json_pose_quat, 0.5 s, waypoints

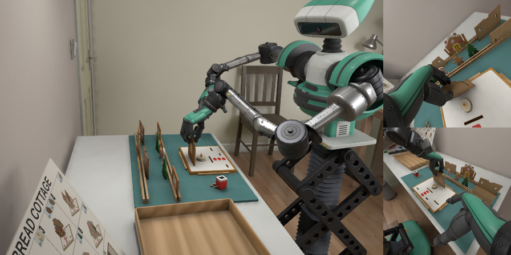R 377 -267 959, -33 46 -82, 88 47 -9, 96, tips 15 -12 123, 23 101 126, 6 106 125, -10 40 66, -21 39 60. L 524 -43 926, 1 3 -100, -100 -1 -1, 12, tips 15 -33 124, 23 -60 126, 7 -60 126, -10 -40 66, -22 -39 60. Base. Camera 788 1154 1387, -20 -93 -32, -98 20 5
{"right": {"position": [0.377, -0.267, 0.959], "rotation": [0.274, -0.504, -0.811, -0.115], "gripper": 0.096, "thumb": [0.015, -0.012, 0.123], "index": [0.023, 0.101, 0.126], "middle": [0.006, 0.106, 0.125], "ring": [-0.010, 0.040, 0.066], "little": [-0.021, 0.039, 0.060]}, "left": {"position": [0.524, -0.043, 0.926], "rotation": [0.013, -0.711, 0.703, 0.006], "gripper": 0.012, "thumb": [0.015, -0.033, 0.124], "index": [0.023, -0.060, 0.126], "middle": [0.007, -0.060, 0.126], "ring": [-0.010, -0.040, 0.066], "little": [-0.022, -0.039, 0.060]}, "base": [0.000, 0.000, 0.000]}

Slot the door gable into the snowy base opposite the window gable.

{"right": {"position": [0.448, -0.237, 0.979], "rotation": [0.207, -0.554, -0.804, -0.061], "gripper": 0.057, "thumb": [0.015, 0.015, 0.125], "index": [0.023, 0.084, 0.125], "middle": [0.006, 0.084, 0.125]}, "left": {"position": [0.521, -0.038, 0.972], "rotation": [0.002, -0.703, 0.711, -0.002], "gripper": 0.019, "thumb": [0.015, -0.030, 0.124], "index": [0.023, -0.063, 0.125], "middle": [0.006, -0.063, 0.125], "little": [-0.021, -0.039, 0.059]}}
